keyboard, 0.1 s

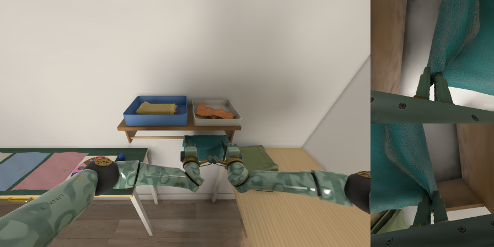R 200 441 468, -2 8 100, 0 -100 8, 7. L 22 442 469, -2 8 100, -1 100 -8, 9. Base. Head 0 34. Camera 1486, 0 56 83, 100 0 0

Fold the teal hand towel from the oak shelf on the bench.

R> r2 s11 k1 x1 L> r2 s11 k2 x3
